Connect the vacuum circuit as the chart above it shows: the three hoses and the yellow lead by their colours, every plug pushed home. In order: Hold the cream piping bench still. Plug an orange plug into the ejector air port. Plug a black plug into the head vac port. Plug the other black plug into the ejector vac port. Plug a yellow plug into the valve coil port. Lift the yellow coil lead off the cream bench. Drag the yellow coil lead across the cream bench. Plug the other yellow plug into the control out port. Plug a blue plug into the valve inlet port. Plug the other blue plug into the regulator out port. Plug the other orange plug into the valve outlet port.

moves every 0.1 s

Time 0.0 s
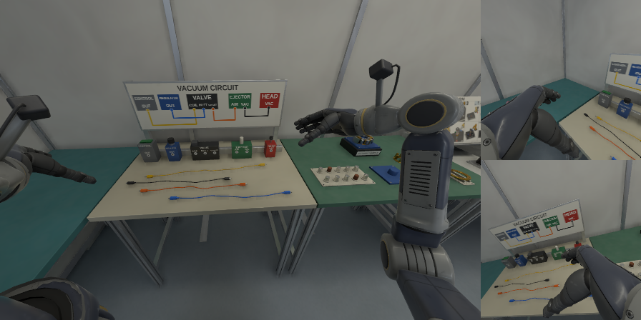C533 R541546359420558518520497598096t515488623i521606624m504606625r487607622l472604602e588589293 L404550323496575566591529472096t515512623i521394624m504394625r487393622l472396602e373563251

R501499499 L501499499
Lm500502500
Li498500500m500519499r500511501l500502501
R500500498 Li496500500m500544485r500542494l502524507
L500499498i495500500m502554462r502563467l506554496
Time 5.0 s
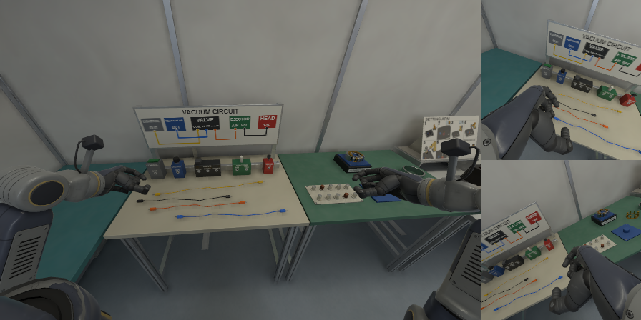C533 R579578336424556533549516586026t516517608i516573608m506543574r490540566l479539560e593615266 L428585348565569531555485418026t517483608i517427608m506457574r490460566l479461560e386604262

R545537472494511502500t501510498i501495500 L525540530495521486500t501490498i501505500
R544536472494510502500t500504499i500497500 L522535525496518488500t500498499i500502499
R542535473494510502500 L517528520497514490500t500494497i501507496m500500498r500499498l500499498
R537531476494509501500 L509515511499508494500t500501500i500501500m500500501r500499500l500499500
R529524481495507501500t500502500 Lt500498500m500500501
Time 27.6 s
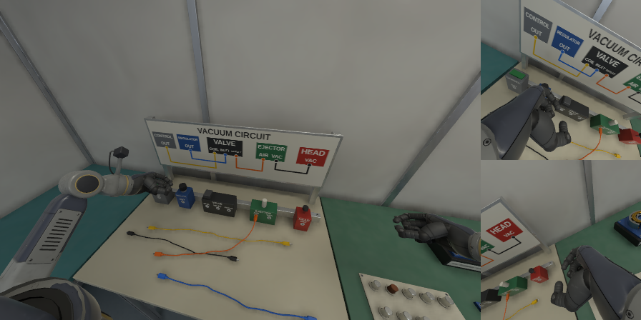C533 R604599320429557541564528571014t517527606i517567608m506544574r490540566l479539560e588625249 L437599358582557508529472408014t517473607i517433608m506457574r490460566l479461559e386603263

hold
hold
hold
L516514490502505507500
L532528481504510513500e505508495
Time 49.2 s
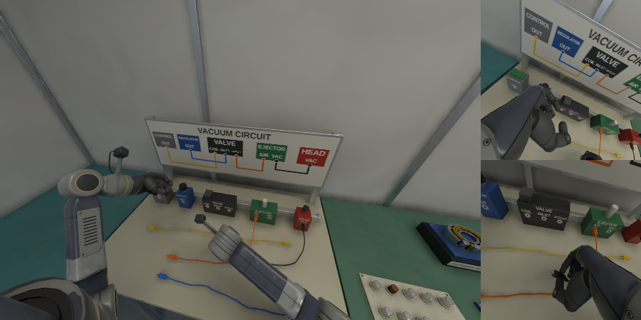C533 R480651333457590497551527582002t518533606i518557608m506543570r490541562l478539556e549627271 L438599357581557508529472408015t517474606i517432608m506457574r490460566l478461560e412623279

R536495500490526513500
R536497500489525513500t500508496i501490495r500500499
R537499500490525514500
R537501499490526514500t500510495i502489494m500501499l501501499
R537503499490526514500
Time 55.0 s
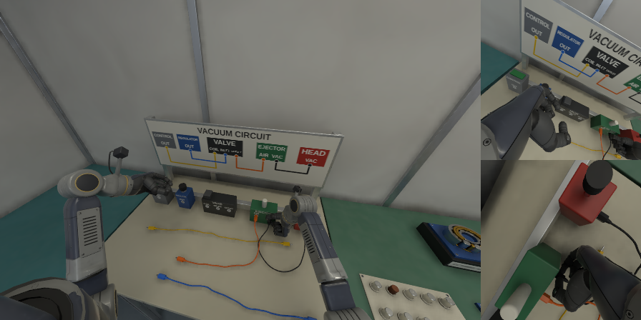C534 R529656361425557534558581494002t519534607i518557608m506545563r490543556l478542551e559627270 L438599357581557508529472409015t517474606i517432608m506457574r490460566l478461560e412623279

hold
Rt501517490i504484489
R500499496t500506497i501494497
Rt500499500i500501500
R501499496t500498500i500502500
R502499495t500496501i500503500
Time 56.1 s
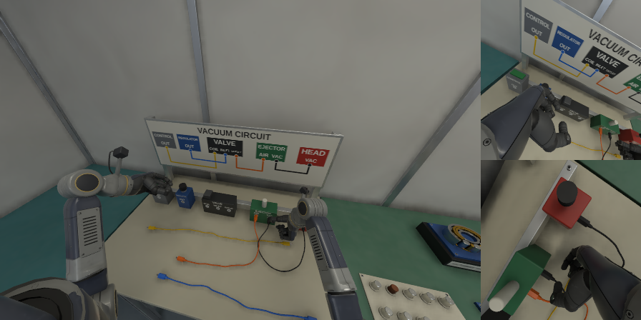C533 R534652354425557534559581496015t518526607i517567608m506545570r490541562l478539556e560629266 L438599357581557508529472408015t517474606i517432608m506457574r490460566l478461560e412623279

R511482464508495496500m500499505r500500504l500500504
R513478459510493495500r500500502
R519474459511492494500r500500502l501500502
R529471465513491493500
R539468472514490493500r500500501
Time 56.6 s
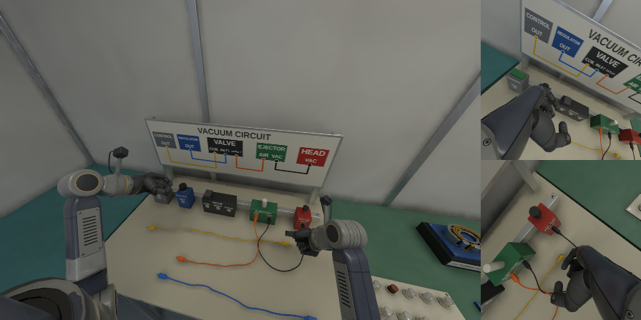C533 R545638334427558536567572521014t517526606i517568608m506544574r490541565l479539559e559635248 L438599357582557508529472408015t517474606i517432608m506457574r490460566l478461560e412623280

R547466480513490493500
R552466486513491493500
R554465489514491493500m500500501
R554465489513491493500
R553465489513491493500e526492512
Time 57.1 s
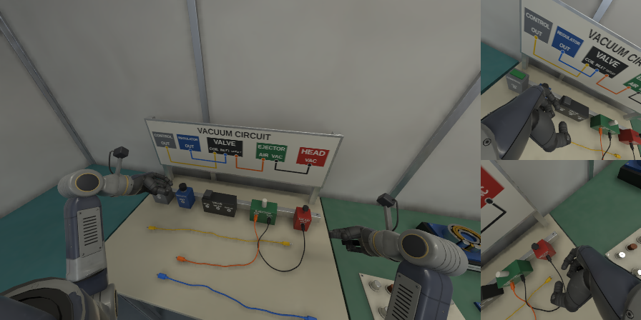C533 R574619327428559538569553548014t517526606i517568608m506544574r490541566l479539559e564634249 L438599357581557508529472408015t517474606i517432608m506457574r490460566l478461560e412623280

R553465489514491493500
R554465488514491493500
R552466489513491494500
R545471490511492494500
R535477492509494495500
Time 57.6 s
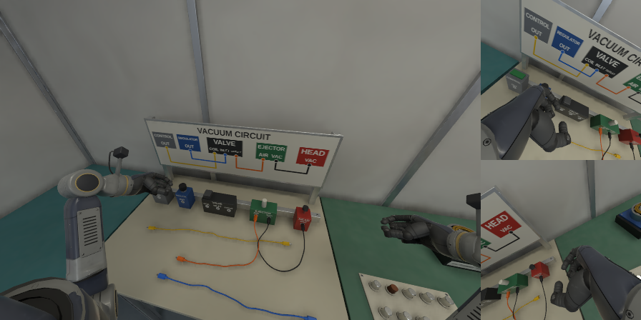C533 R600602322429558540565531570014t517526606i517568608m506544575r490541566l479539559e581627255 L438599357581557508529472408015t517474606i517432608m506457574r490460566l478461560e412623279

R519486495
R505495498502499499500
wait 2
R500500499
hold
R500500499
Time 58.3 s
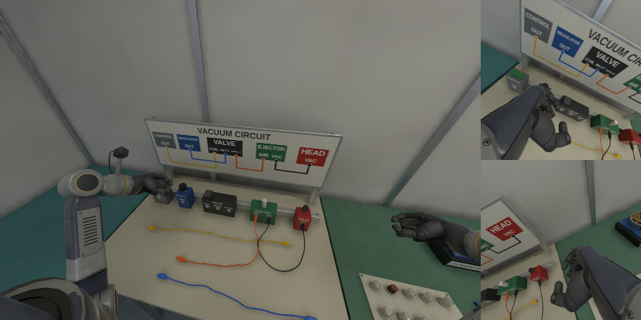C533 R604600321429558541564528572014t517526606i517568608m506544575r490541566l479539559e584625256 L438599357581557508529472408015t517474606i517432608m506457574r490460566l478461560e412623280

hold
R499500499
hold
R500500499
hold
B500503500
B500512500
B500525499
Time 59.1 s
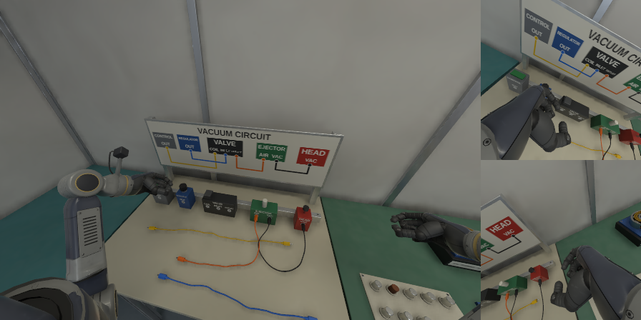C533 R603600321429558541564528572014t517526606i517568608m506544575r490541566l479539559e582626256 L437599357581558508529472408015t517474606i517432608m506457574r490460566l478461560e410623280

B501537499
B501547499
B500554499
B500558498
B501559498
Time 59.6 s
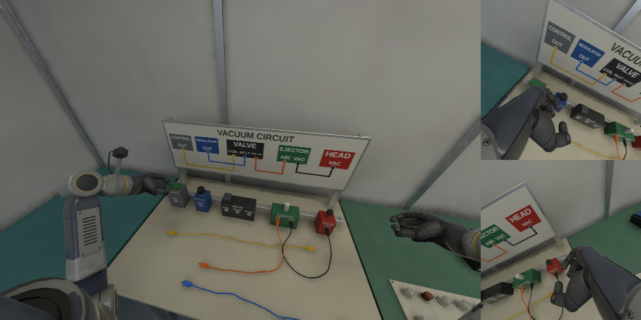C533 R603600321430558541564528572014t517526606i517568608m506544575r490541566l479539559e584626256 L437599357581557508529472409015t517474606i517432608m506457574r490460566l478461560e412623279

B501558499
B501553499
B501546499
B500536499
B500525499
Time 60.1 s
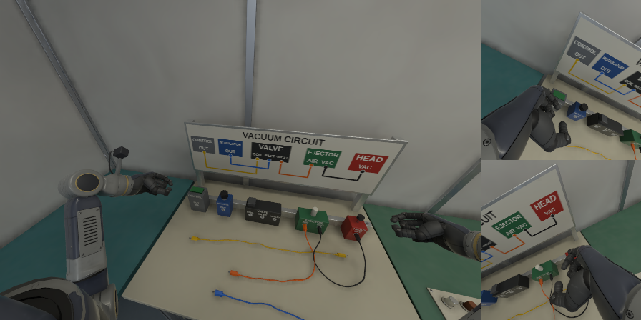C534 R604600321430558541564528572014t517526606i517568608m506544575r490541566l479539559e586626255 L438600357582557508529472409015t517474606i517432608m506457574r490460566l478461560e413623279

B500512500
hold
hold
hold
R497499499500500500500
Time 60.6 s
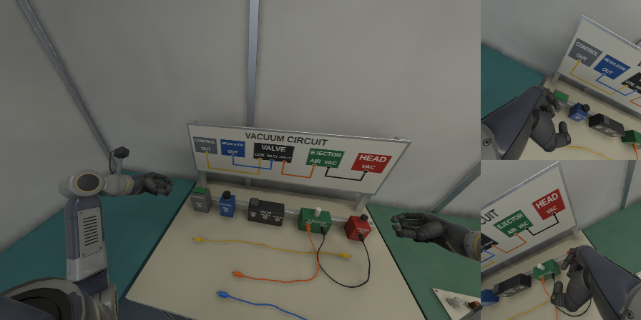C533 R603600321429558541564528572014t517526606i517568608m506544575r490541566l479539559e583626256 L438599357581558508529472408015t517474606i517432608m506457574r490460566l478461560e411623280

hold
R498499499
hold
hold
hold
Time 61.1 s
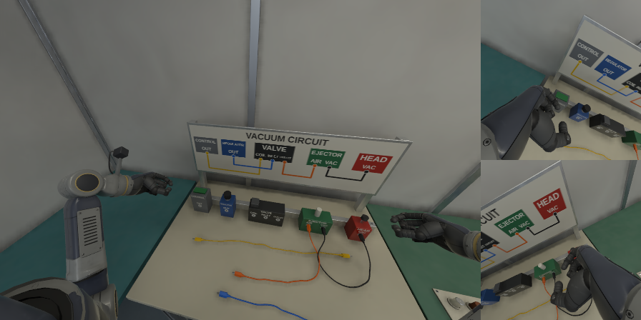C533 R603600321429558541564528571014t517526606i517568608m506544575r490541566l479539559e584626256 L438599357581557508529472408015t517474606i517432608m506457574r490460566l478461560e412623280

R480506503500498497500 L481499503
R458512507499495494500 L461500507
R444515509499494492500 L448500509
R440516509499494491500 L445500510
R439517509499493490500 L452499509
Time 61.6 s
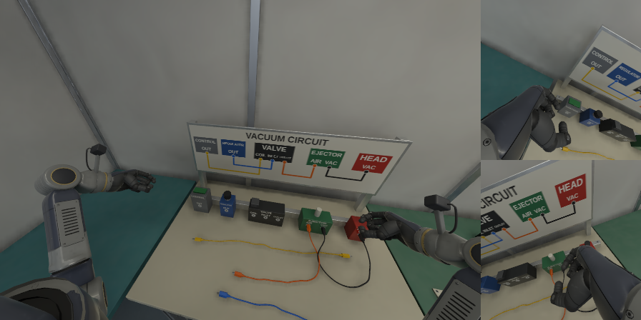C533 R582607325433566534561522576014t517526606i517568608m506544575r490541566l479539559e573631252 L418599362582557508529472408015t517474606i517432608m506457574r490460566l479461560e405617282

R439518510499493491500 L463499506
R440518510499493491500 L481499502
R440518509499493491500 L495499500e496497498
R440518509499493491500
R440517510499493491500
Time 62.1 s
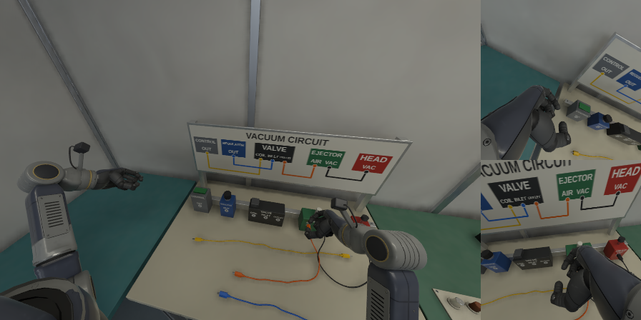C533 R548618331443578524553514584014t517526606i517568608m506544575r490541566l479539559e561635247 L407599364582557508529472408015t517474606i517432608m506457574r490460566l479461560e401613283

R440518510499493491500
R440518510499493491500
R440518510499493491500
R440518509499494491500e497494525
R440518509499494491500e495491530
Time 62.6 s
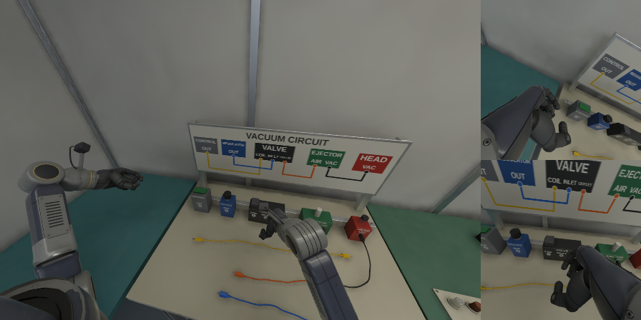C533 R515628337455588515544507590014t517526606i517568608m506544575r490541566l479539559e558633255 L408599364581557508529472408015t517474606i517432608m506457574r490460566l479461560e401613282

R440518510499493491500
R439518510499493491500
R440517509499493492500
R440517509499493492500
R440519509499493491500
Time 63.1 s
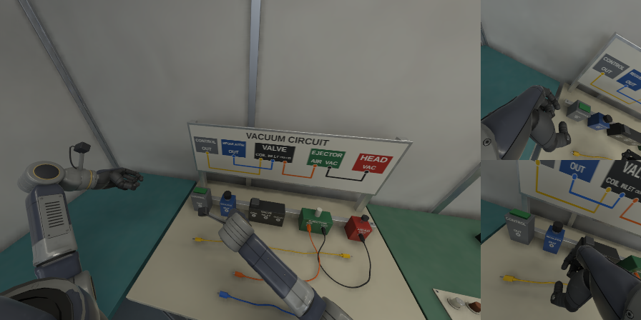C533 R482639342470595507532503595014t517526606i517568608m506544575r490541566l479539559e548625274 L408599364581557508529472408015t517474606i517432608m506457574r490460566l479461560e401613282

R442522509499493491500
R446525508499493491500
R463531505499493492500
R482533502500495494500e484491504
R495521500500497497500
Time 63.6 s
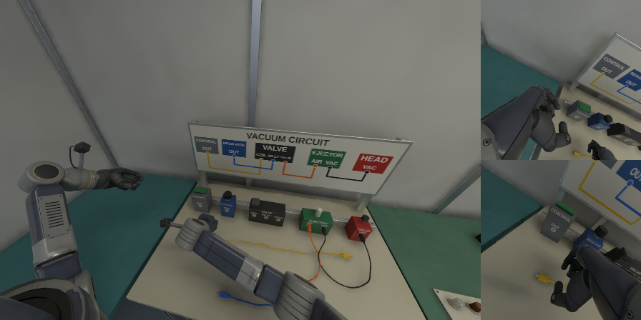C533 R459654346486599503521500598014t517526606i517568608m506544575r490541566l479539559e531614282 L408600364581557508529472409015t517474606i517432608m506457574r490460566l479461560e402613282

hold
R502500499
hold
hold
hold
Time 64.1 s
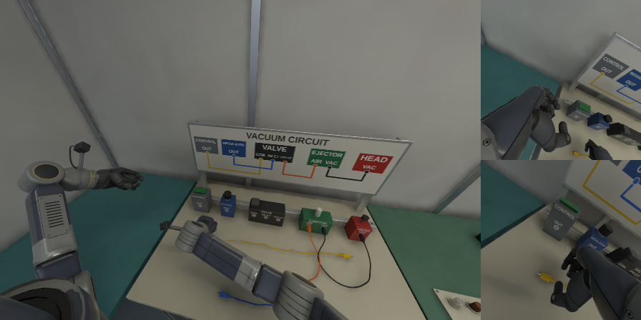C533 R458656347487599503520500598014t517526606i517568608m506544575r490541566l479539559e530614282 L408599364581557508529472408015t517474606i517432608m506457574r490460566l479461560e401613282

hold
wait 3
R500498499
hold
hold
hold
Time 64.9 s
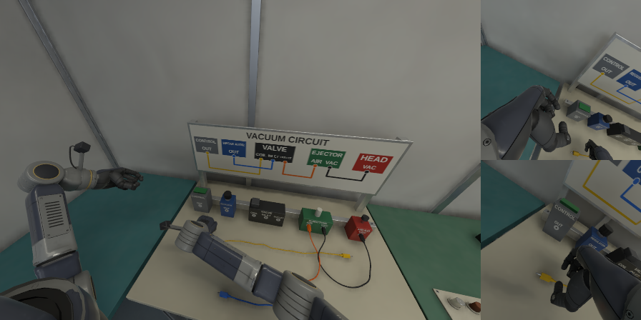C533 R458656347487599503520500598014t517526606i517568608m506544575r490541566l479539559e530614282 L408599364581557508529472408015t517474606i517432608m506457574r490460566l479461560e401613282

R493513500500496500500
R486526501500492501500
R489529501500494501500
R495524500501497500500
R499513499
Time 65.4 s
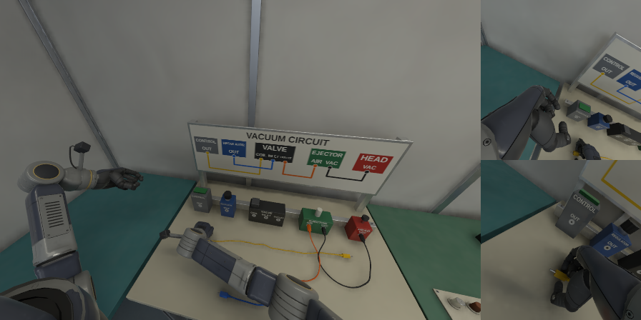C533 R453668347486599502511500599014t517526606i517568608m506544575r490541566l479539559e527614281 L408599364581557508529472409015t517474606i517432608m506457574r490460566l479461560e401613282

hold
hold
hold
Rt500504500i500496500
Rt500505500i500495500
Ri500495500
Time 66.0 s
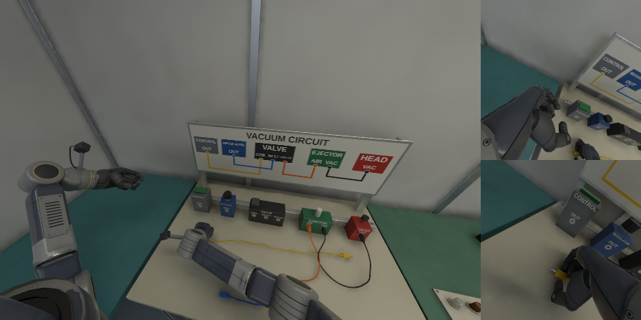C533 R453668347486599502511500599010t517529606i518565608m506544575r490541566l479539559e527614281 L408599364581557508529472408015t517474606i517432608m506457574r490460566l479461560e401613282

Ri501495500
Rt500501500i501495500
Rt500502500i501495500
Rt500501500i500499500
Rt501507497i501493496m500500498r500500499l500500499
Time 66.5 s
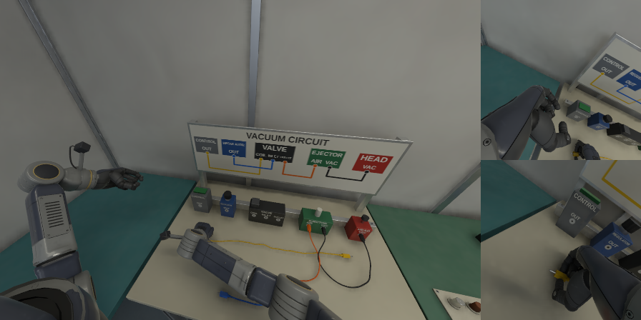C533 R453668347486599502511500599005t517532607i518559608m506544575r490541566l479539559e527614281 L408599364581557508529472408015t517474606i517432608m506457574r490460566l479461560e401613282

R501500499t502515492i503486491m500500497r500500497l500500497
Rt503520488i504481487m500500497l501500497
Ri504483489m500500497r500500497
Rt502520489i504481489m500500497r500500497l501501497
Rt502520489m500500497
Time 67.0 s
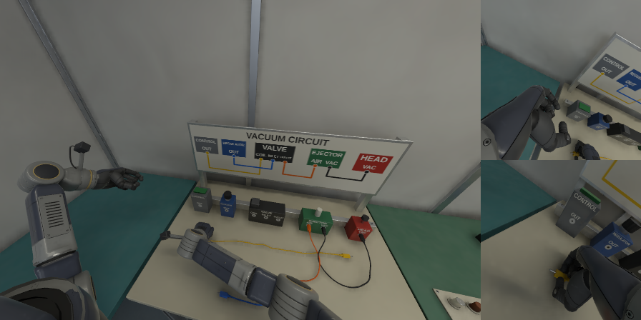C533 R453668347486599502511500599001t518534605i519557607m507544570r490540562l479539556e527614281 L408599364581557508529472408015t517474606i517432608m506457574r490460566l479461560e401613282

Ri504481488m500500497r500500497l500500498
Rm500500497r500501497l500500498
R501497499499501501500
R503484499498505503500m500500497r500501498l500501498
R507470499496510506500
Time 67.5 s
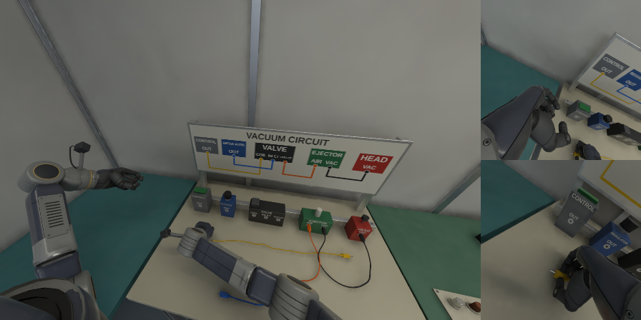C533 R454666347484599501515502599001t518535606i519557607m507544566r490541558l479540552e528614281 L408599364581557508529472409015t517474606i517432608m506457574r490460566l479461560e401613282

R516468497494517510500
R523472495492522512500m500501498r500501499l500501499
R528478494490524513500
R530482494490525514500
R531488493490525514500e516510493
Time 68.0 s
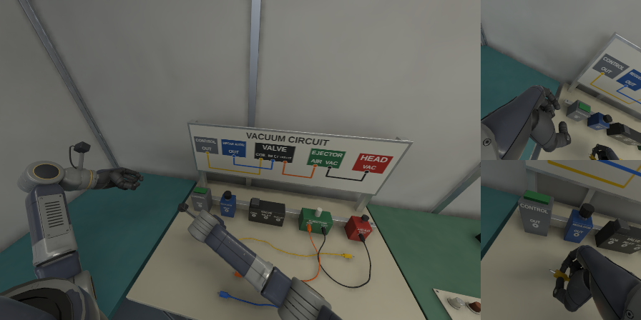C533 R465651345461592497549523584001t518535606i519557607m507545563r490542556l478541551e534618279 L408599364581557508529472408015t517474606i517432608m506457574r490460566l479461560e401613282

R532492493490525514500
R533495493490525514500
R533497492490525514500
R532499492490525514500
R532501492490525514500
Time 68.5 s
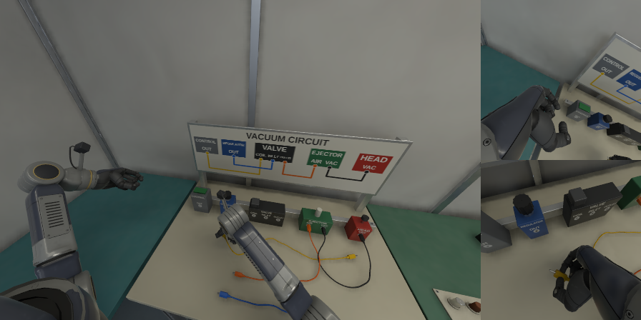C533 R481649342438578506571553547001t518535606i519557607m507545563r490542556l478541551e542626271 L408599364581557508529472408015t517474606i517432608m506457574r490460566l479461560e401613282

R533503491490525514500
R533504491491525513500
R533505491491524513500
R532506491491523513500
R527505492492521512500
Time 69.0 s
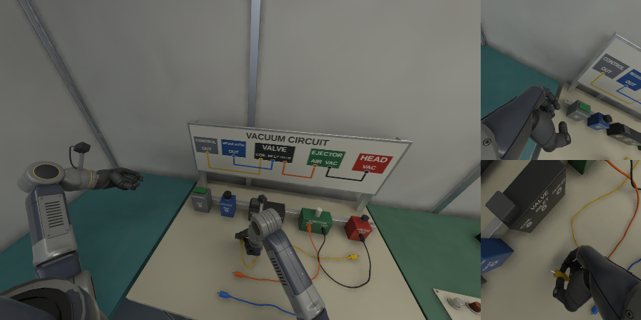C533 R499651338427563526565576502001t518535606i519557607m507545563r490542556l478541551e547632260 L408599364581557508529472408015t517474606i517432608m506457574r490460566l479461560e401613282

R521503494493517510500
R512502497496509505500
hold
R501500499
hold
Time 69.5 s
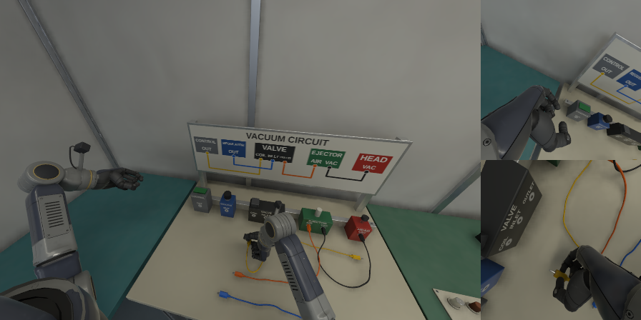C533 R504652337426558534557581487001t518535606i519557607m507545563r490542556l478541551e548633256 L408599364581557508529472408015t517474606i517432608m506457574r490460566l479461560e401613282

hold
hold
hold
R504499519
R508499539
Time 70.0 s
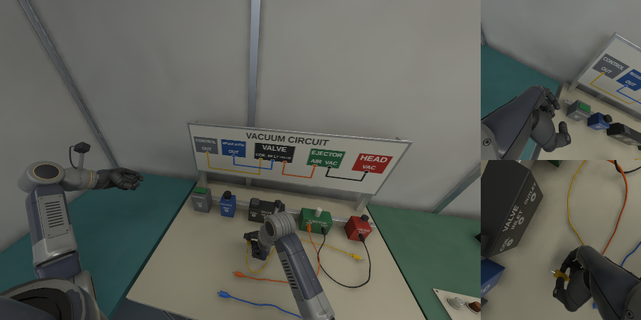C533 R505652341426558534558581488001t518535606i519557607m507545563r490542556l478541551e548633259 L408599364581557508529472408015t517474606i517432608m506457574r490460566l479461560e401613283

R511501545
R510505542
R508511532
R506515521
R503510509
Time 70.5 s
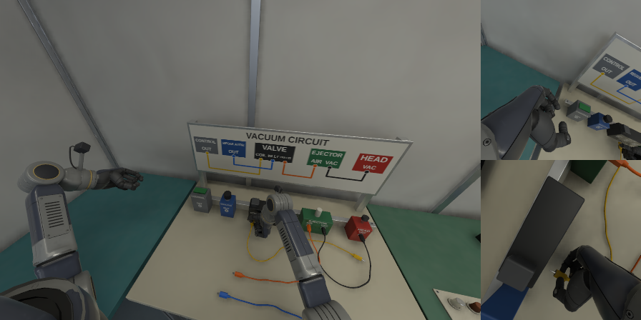C533 R509656361426558534557581487001t518535606i519557607m507545563r490542556l478541551e547625272 L408599364581557508529472409015t517474606i517432608m506457574r490460566l479461560e401613282

R502503501 L501499498
R501500499
hold
hold
R501500500
R501500501
